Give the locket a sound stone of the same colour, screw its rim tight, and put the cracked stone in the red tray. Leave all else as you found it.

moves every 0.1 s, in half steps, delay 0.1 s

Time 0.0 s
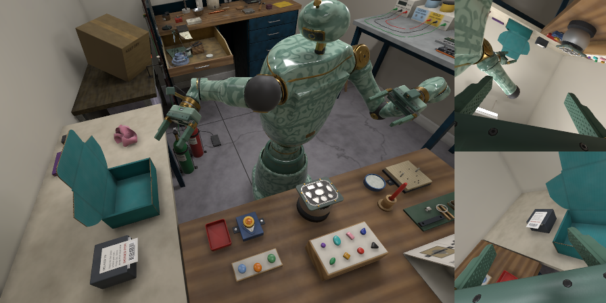C548 R443624372451537421422522558110e518579366 L629634405406513469534523409110e679683468

hold
R499496503 L498494501e509490506
R499484503e500490500 L499482503e523470518
R498470504e501482502 L499468506e531448527
R498458504e504474502 L498456504e531434527
R499448503499500498500e508468502 L498448501e528426522
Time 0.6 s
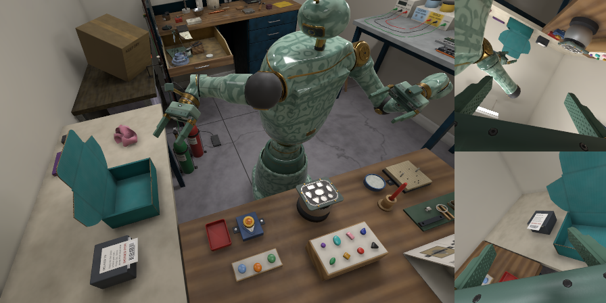C548 R442619372451537421422522558110e518577366 L628629406406513469534523409110e683677471

R500448500e509468504 L501448502e522430519
R500454500e507470503 L501454502e513438518
R500458500e506470501 L500458500e510442515
R500458500e507470503 L500458500e508442516
R500456500e507470503 L501454502e509440514
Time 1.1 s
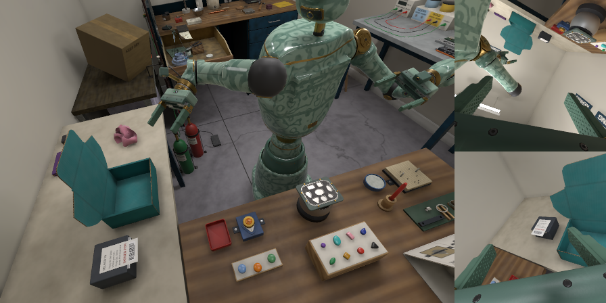C548 R442606372451537421422523558110e520569367 L628616406406513469534523409110e688660476

R500458500e506472501 L500456500e509442514
R500460500e506472501 L500460500e506444513
R500460500e506472501 L500460500e506444513
R502458499e507474500 L500458500e506444513
R502458499e506478498 L500460500e507442512
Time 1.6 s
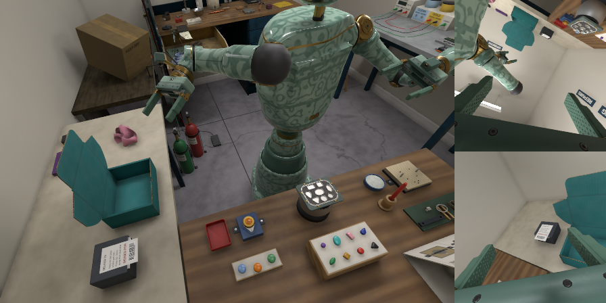C548 R442596372451537421422522558110e522561367 L628605406406513469534523409110e690644479

R502464499e503480498 L502466499e508444516
R500476500501500502500e500488496 L502478499e506452517
R500490500e500500496 Le506472513
Re499504498
hold
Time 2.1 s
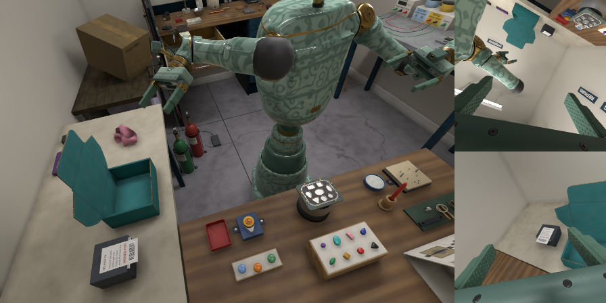C548 R443590372451537421422522559110e523558367 L629600405406513468534523409110e692632483

L500496500
hold
B500499499
B502496492
B504490480
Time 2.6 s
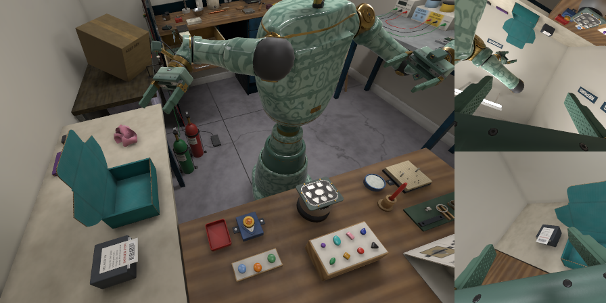C548 R442589372451536421422522559110e522558366 L628600405406513469534523409110e692632482

B507484466
B509477453
B511471442
B513467433
B514464427
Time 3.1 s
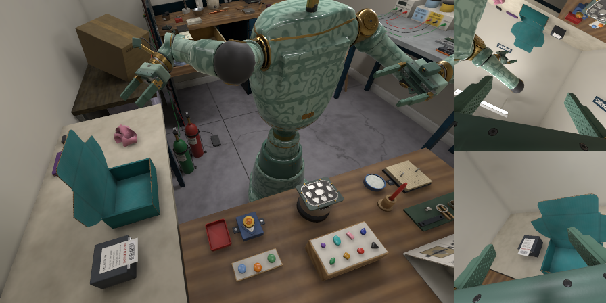C548 R419589384439536430432521570110e501558366 L608600388402513484519523404110e685632458

B514462423
B514461423
B514462425
B514465429
B512469436
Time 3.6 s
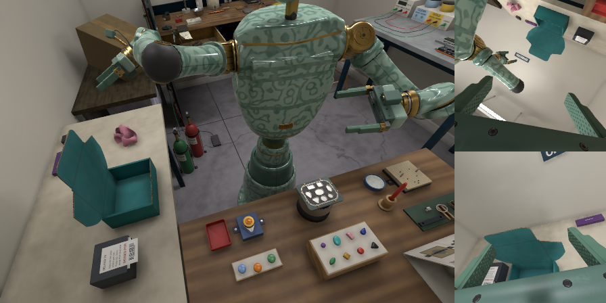C548 R384589414422537449454522586110e459558374 L567600366402513511492523403110e660632413

B511474446
B509479458
B506486471
B503493486
hold
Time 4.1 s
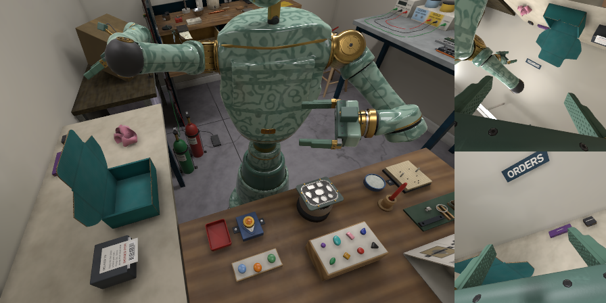C548 R368590435415537462468522592110e432558386 L541600358405514527477523405110e637632387

hold
hold
hold
hold
hold
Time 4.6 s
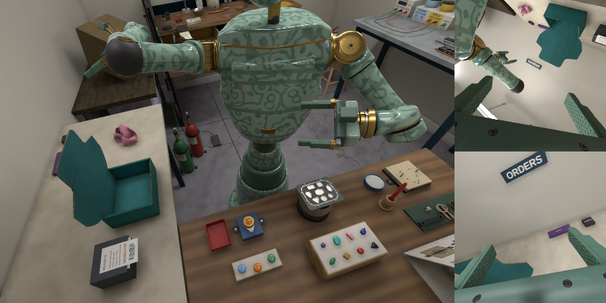C548 R369589435415537462468522592110e432558386 L541599358405513527477523405110e637632387

hold
hold
hold
R502510480503498498500 L493510497494500494500
R506522456508494495494 L489524493486502490495
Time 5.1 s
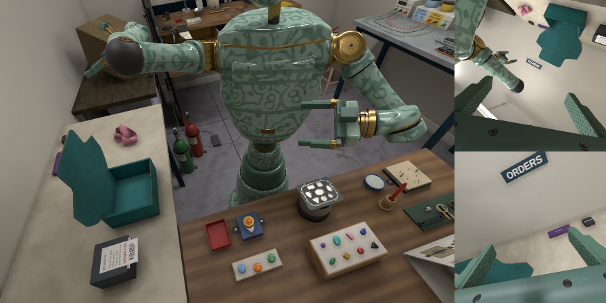C548 R369589435415537462468521592110e432558386 L541600358405514527477522405110e637632387

R511536427514490491500 L481538486479504485500
R513548409516486488493 L476548480474504481496
R518554397518484487500 L473556479471506476500
R520556393518482487496e589584453 L470558479468508475496
R524558392519480488500e590576467 L470558479468510475500
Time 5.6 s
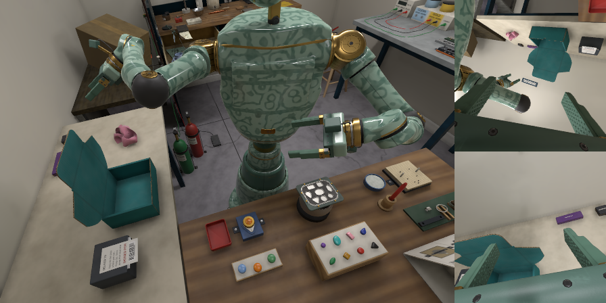C548 R372600413423549459460513591095e446575373 L535612354410535525475505403097e635628382

R529556392519480488495e590566478 L473558479470510474497
R535556395519478488500 L473558479470512474500
R541554396519478488495 L473558479470514474496
R547552402518478487500 L472558478471514473500
R552550406516478488495 L474558478472514475496
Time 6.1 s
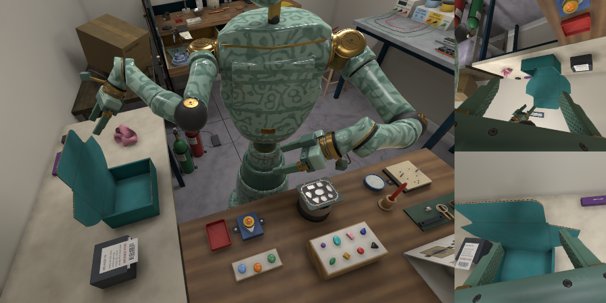C548 R380615385437564456444503583085e469593367 L527628349423560522462485409090e628621373

R557546414517478489500 L474556478474516474500
R562544418515478490496e570518510 L473556479474518474496
R570544420515476490500 L473556479474520474500
R576544421517476489495e559552522 L473556479476520473496
R582540424517476489500e533614538 L474554478477520472500
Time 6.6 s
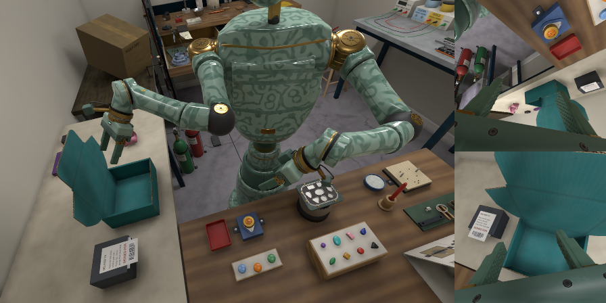C548 R395627362453576455429497570070e488600369 L520643343443581516443476422078e617615365

R587542428515476490495e515634550 L476552480480520472497
R592544432514474489500e510614553 L474552478480522472500
R597540436514474489496e507586548 L474554478480524472496
R601536439514474489500e506566543 L474554481483524473500
R604536439512476490495e506550536 L474554481485524472496
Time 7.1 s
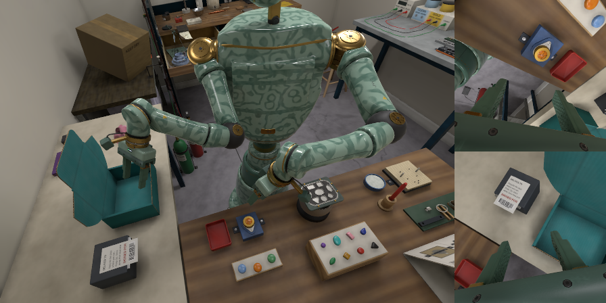C548 R421638341471587459414495550062e495631383 L513659337471595509421481442071e597608359

R605532441512476490500e499542532 L476550480485524472500
R604530444512476490496e485542528 L477550482487522472497
R603528449510476489500e473538524 L479542482490520476500
R599528454510476489500e468532518 L481536486492518479500
R583524462508480490500e479518508 L486526490493512485500
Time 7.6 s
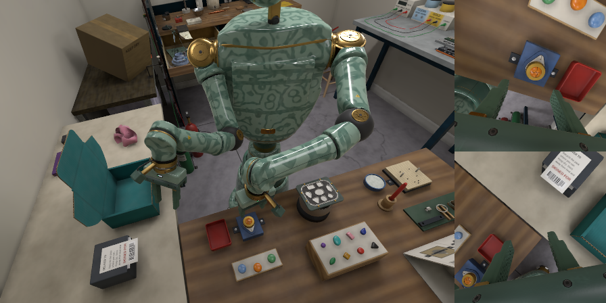C548 R448647326486593465405497531053e492641390 L507671332495600502408496460064e575605361

R560516472505486492500e494504502 L491518494496508490500
R533506484501492494500 L495510496497506495500
R511500495501496497497 L497502499499502498497
R500498500 L499500503500500500497
hold
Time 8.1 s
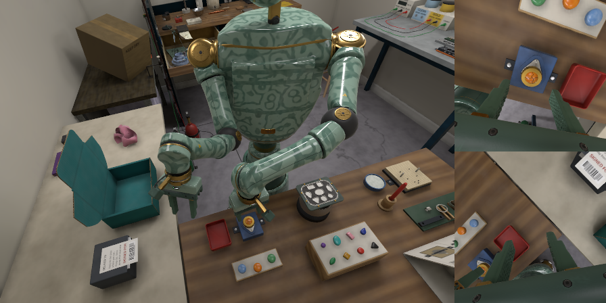C548 R456649322492594467403500525050e492641391 L506674331500600500407500464061e570605362

hold
hold
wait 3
R499498503
hold
hold
